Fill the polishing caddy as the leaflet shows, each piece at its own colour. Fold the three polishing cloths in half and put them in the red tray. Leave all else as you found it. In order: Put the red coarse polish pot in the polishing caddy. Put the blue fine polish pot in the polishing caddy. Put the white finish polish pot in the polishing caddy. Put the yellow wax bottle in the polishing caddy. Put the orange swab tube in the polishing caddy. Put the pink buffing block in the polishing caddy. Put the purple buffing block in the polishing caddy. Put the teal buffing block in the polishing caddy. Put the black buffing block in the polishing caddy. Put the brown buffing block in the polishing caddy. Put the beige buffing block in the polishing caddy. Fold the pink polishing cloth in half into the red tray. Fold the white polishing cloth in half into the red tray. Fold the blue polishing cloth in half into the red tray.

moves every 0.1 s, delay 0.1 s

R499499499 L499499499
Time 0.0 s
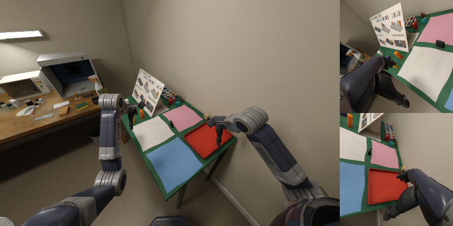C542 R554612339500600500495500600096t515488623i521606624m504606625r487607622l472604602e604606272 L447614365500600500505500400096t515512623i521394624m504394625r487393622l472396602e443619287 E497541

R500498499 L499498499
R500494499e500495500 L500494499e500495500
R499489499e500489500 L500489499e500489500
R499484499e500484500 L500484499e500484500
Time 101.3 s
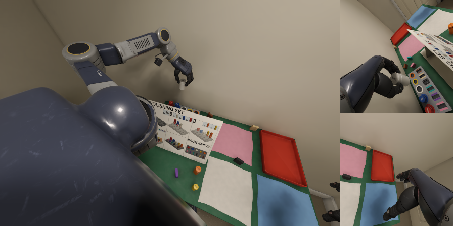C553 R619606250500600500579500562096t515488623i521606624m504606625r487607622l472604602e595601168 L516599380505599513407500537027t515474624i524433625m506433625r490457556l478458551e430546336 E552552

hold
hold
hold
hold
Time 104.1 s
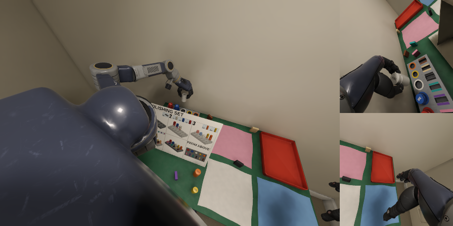C552 R620607250500600500579500562096t515488623i521606624m504606625r487607622l472604602e595601170 L523634390504599514402501518027t515474624i524433625m506433625r490457556l478458551e437564344 E552552

L502520502
L502519502
L501517502
L501516501
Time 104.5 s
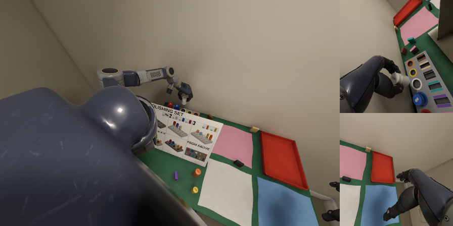C552 R620606250500600500579500562096t515488623i521606624m504606625r487607622l472604602e596601171 L524644392504599514402501518027t515474624i524433625m506433625r490457556l478458551e441572345 E552552

L501514500
L501513500e506505502
L501512500
L501511501
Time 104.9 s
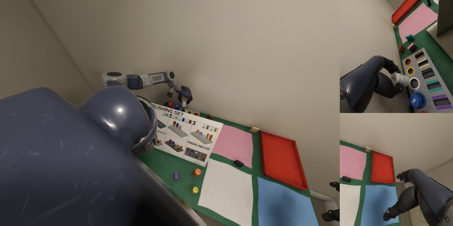C552 R620606250500600500579500562096t515488623i521606624m504606625r487607622l472604602e596601171 L525650393504599514402501518027t515474624i524433625m506433625r490457556l478458551e443575345 E552552

L500506500
hold
L499499499
hold
hold
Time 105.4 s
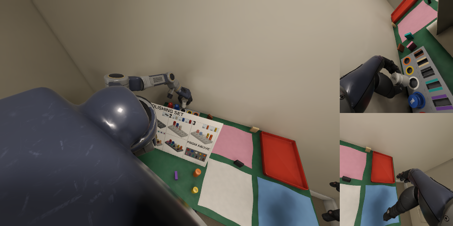C552 R620606250500600500579500562096t515488623i521606624m504606625r487607622l472604602e596601171 L525652393504599514402501518027t515474624i524433625m506433625r490457556l478458551e443576345 E552552

L500502499
L500506499499500500500
L499508499
L499510499
L499512500
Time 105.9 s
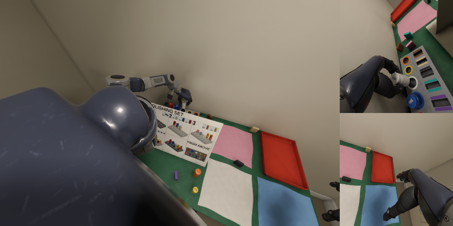C552 R620606250500600500579500562096t515488623i521606624m504606625r487607622l472604602e596601171 L525655393504599513402501518027t515474624i524433625m506433625r490457556l478458551e444578345 E552552

L500512500499500500500
L500512499
L500511499
L499509499
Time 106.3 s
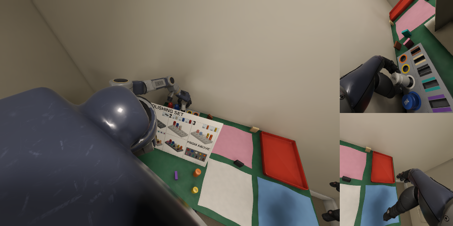C552 R620606250500600500579500562096t515488623i521606624m504606625r487607622l472604602e596601171 L525661393504599512402502518027t515474624i524433625m506433625r490457556l478458551e447583345 E552552

L499506499500500500500e504501501
L499503499
hold
hold
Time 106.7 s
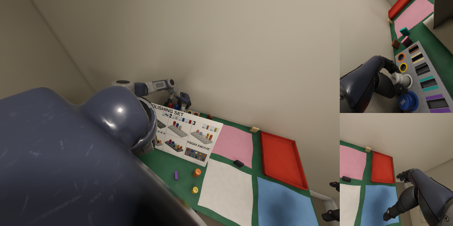C552 R620607250500600500579500562096t515488623i521606624m504606625r487607622l472604602e596601171 L525664393504599512402502518027t515474624i524433625m506433625r490457556l478458551e448584345 E552552

hold
L500500499
L500501499
L500502499
L500502499
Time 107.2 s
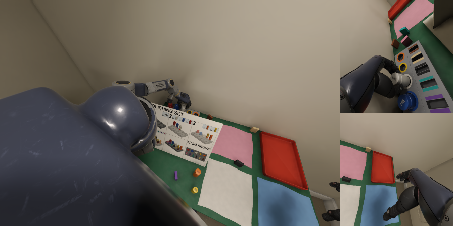C552 R620607250500600500579500562096t515488623i521606624m504606625r487607622l472604602e596601171 L525665393504599512402502518027t515474624i524433625m506433625r490457556l478458551e448584345 E552552

L500503499
L500503499
L500502498
L500502498
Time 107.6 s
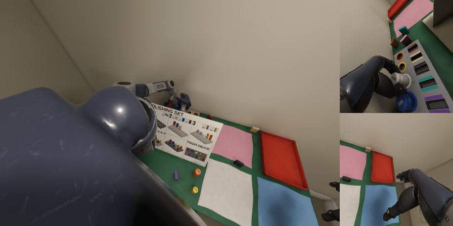C552 R620607250500600500579500562096t515488623i521606624m504606625r487607622l472604602e596601171 L525666393504599512402502518027t515474624i524433625m506433625r490457556l478458551e448585345 E552552

L499503499
L499503499
hold
L500500499
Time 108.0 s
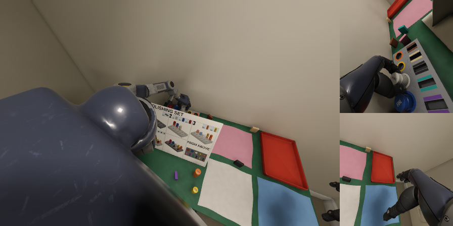C552 R620607250500600500579500562096t515488623i521606624m504606625r487607622l472604602e596601171 L525668393504599512402502518027t515474624i524433625m506433625r490457556l478458551e449587344 E552552

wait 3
Lt500491498i499506499m500504499
Lt501500500i500501500m500501500
Lt500501500i500498500m500498500
Lt500502500i500497500m500497500
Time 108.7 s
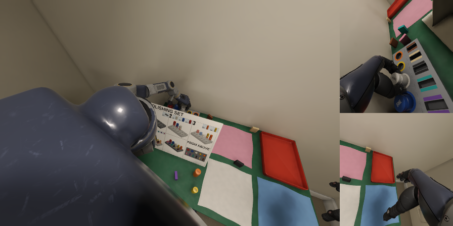C552 R620607250500600500579500562096t515488623i521606624m504606625r487607622l472604602e596601171 L525668393504599512402502518029t515476625i524432626m506433625r490457556l478458551e449587344 E552552

Lt500502500i500497500m500496500
Li500498500
Lr500501502l500501502
Lr500501504
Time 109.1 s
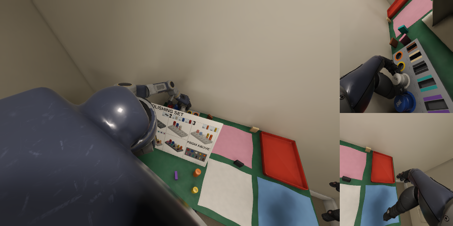C552 R620607250500600500579500562096t515488623i521606624m504606625r487607622l472604602e596601171 L525668393504599512402502518035t515478625i524429626m506429625r490457556l478458551e449587344 E552552

Lr500503505l501502505
L501499499r500501506l501503504
Ll501502505
Lr500500504l500501504
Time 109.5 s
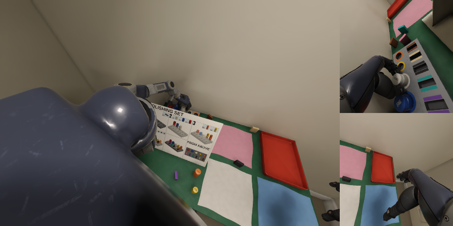C552 R620607250500600500579500562096t515488623i521606624m504606625r487607622l472604602e596601171 L525668393504599512402502518035t515478625i524428626m506428625r490460561l479460555e449587344 E552552

hold
Lr500500502
hold
L500494499r500500501
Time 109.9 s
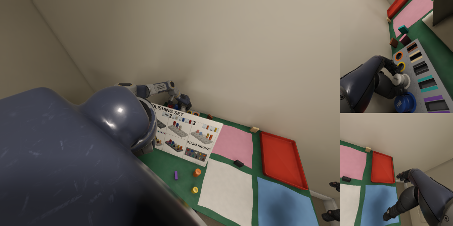C552 R620607250500600500579500562096t515488623i521606624m504606625r487607622l472604602e596601171 L525668393504599512402502518035t515478625i524428626m506428625r490460565l478461559e449587344 E552552

L500486499
L499479499
L499475499e495483505
L500473498499502500500t500501500i500499500m500499500
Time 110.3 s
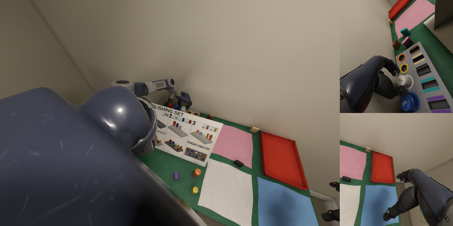C552 R620607250500600500579500562096t515488623i521606624m504606625r487607622l472604602e596601171 L525662393504599512402502518035t515478625i524428626m506428625r490460566l478461559e447584345 E552552

L501471496500504500500
L502469492500506500500t500502500i500498500m500498500
L504466488501507501500e495479503
L505463483501507501500t500502500i500498500m500498500e494475503
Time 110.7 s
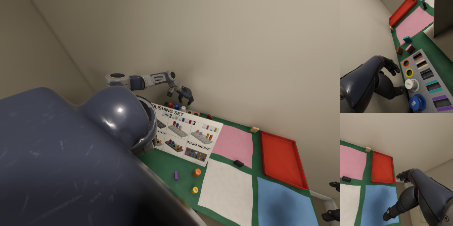C552 R620607250500600500579500562096t515488623i521606624m504606625r487607622l472604602e596601171 L526649391504599512403501525038t515479625i524427626m506427625r490460566l478461559e445576346 E552552

L507462479500508500500e495477502
L508463477500507500500t500502500i500498500m500498500e496480501
L508464477500506500500m500499500e497478501
L508465476500504500500
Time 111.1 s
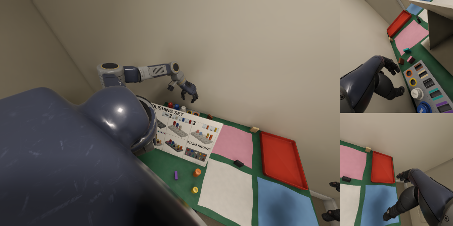C552 R620607250500600500579500562096t515488623i521606624m504606625r487607622l472604602e596601171 L529633382505599512406500535042t515481624i524425626m506425625r490460566l478461559e442566347 E552552

L509468475500502500500
L509470474
L509472473e498478498
L509475473
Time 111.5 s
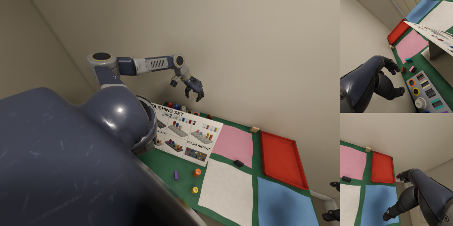C552 R620606250500600500579500562096t515488623i521606624m504606625r487607622l472604602e596601171 L533619372505599513407500538043t515482624i524424626m506425625r490460566l478461559e439556346 E552552

L509478474
L508481476
L508484478
L507486479e503484499
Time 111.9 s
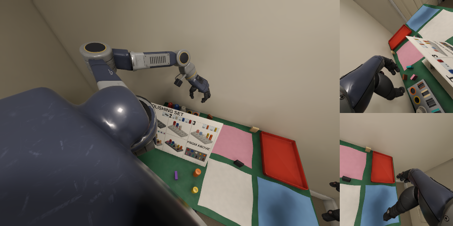C552 R620606250500600500579500562096t515488623i521606624m504606625r487607622l472604602e596601171 L538609360505599513407500537043t515482624i524424626m506425625r490460566l478461559e439547345 E552552

L507487480
L505490484
hold
hold
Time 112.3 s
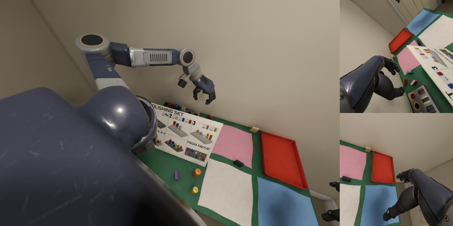C552 R620607250500600500579500562096t515488623i521606624m504606625r487607622l472604602e596602171 L540605354505599513407500538043t515482624i524424626m506425625r490460566l478461559e440543344 E552552

hold
hold
hold
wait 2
Le500504501
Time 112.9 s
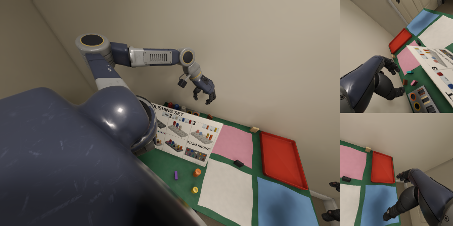C552 R620607250500600500579500562096t515488623i521606624m504606625r487607622l472604602e596601171 L540605354505599512407500538043t515482624i524424626m506425625r490460566l478461559e440543344 E552552

Le498514502
Le498521503
L499499500
hold
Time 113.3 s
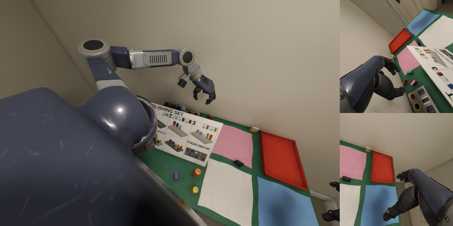C552 R620606250500600500579500562096t515488623i521606624m504606625r487607622l472604602e596601171 L540605354505599512407500538043t515482624i524424626m506425625r490460566l478461559e439548345 E552552

hold
hold
B499499500
B495495500
B488487500
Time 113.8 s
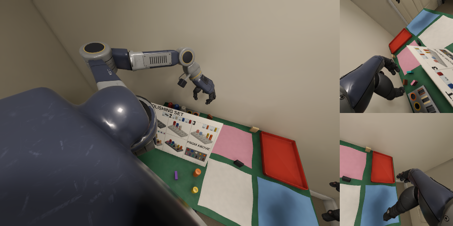C552 R620606250500600500579500562096t515488623i521606624m504606625r487607622l472604602e596601171 L540605354505599512407500537043t515482624i524424626m506425625r490460566l478461559e439548345 E552552

B481480500
B474473500
L500497494 B468467499
B463461499
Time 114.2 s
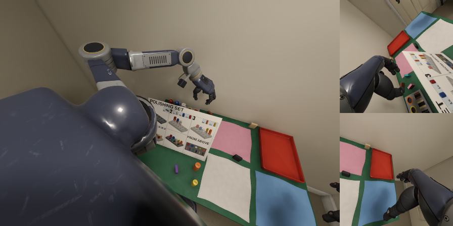C553 R619606249500600500579500562096t515488623i521606624m504606625r487607622l472604602e595601169 L540605353505599512407500538043t515482624i524424626m506425625r490460566l478461559e438548343 E552552

B459458500
B457455500
B455453499
B454452499
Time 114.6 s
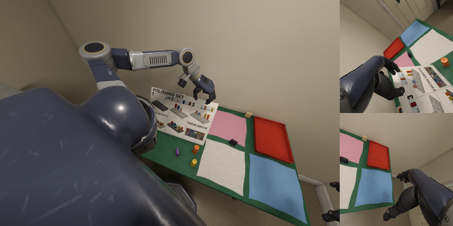C552 R620606250500600500579500562096t515488623i521606624m504606625r487607622l472604602e595601167 L540605354505599512407500537043t515482624i524424626m506425625r490460566l478461559e439548341 E552552

B454452500
B455454500
B458457499
B462460499
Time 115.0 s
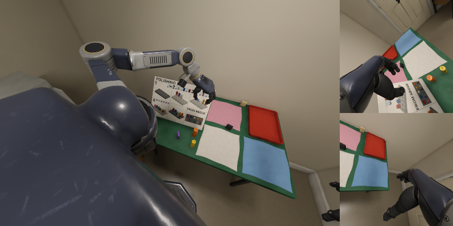C552 R620607251500600500579500562096t515488623i521606624m504606625r487607622l472604602e595601168 L540605354505599513407500538043t515482624i524424626m506425625r490460566l478461559e439549343 E552552

B467465500
B472471500
B478477500
B485484500
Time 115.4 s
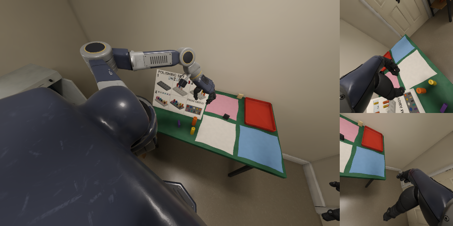C552 R620607251500600500579500562096t515488623i521606624m504606625r487607622l472604602e596601172 L540605355505599513407500538043t515482624i524424626m506425625r490460566l478461559e439549346 E552552

B492492500
hold
hold
hold
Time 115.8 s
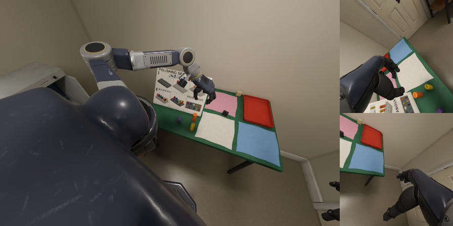C552 R620607251500600500579500562096t515488623i521606624m504606625r487607622l472604602e596601172 L540605355505599513407500538043t515482624i524424626m506425625r490460566l478461559e439549346 E552552

hold
hold
hold
hold
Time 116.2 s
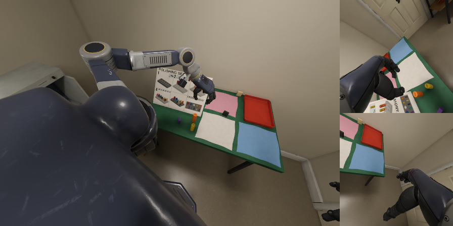C552 R620606250500600500579500562096t515488623i521606624m504606625r487607622l472604602e596601170 L540605354505599512407500537043t515482624i524424626m506425625r490460566l478461559e439548345 E552552

hold
hold
hold
L499507499t500499500i500501500m500501500
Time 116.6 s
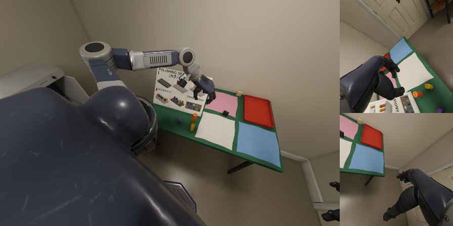C552 R620606250500600500579500562096t515488623i521606624m504606625r487607622l472604602e596601171 L540605354505599512407500538043t515482624i524424626m506425625r490460566l478461559e439548345 E552552

L499514498
L499518498
L499521499
L499524500e502510502
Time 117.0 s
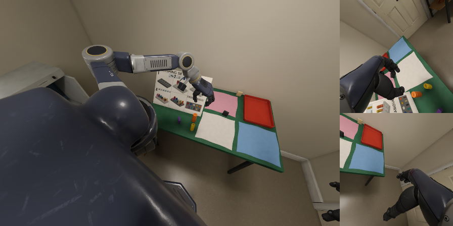C552 R620606250500600500579500562096t515488623i521606624m504606625r487607622l472604602e596601171 L540612354505599512407500538041t515481624i524425626m506425625r490460566l478461559e439553346 E552552

L499526500e502510502
L498529499e503515502
L498532499e502519501
L498533500e502518501
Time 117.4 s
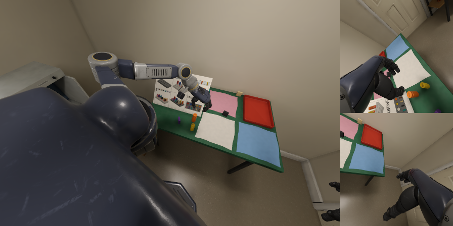C552 R620607250500600500579500562096t515488623i521606624m504606625r487607622l472604602e596602171 L540623354505599512407500538041t515481624i524425626m506425625r490460566l478461559e440557346 E552552

L499533500
L499533499
L499533499
L499530499e505517500
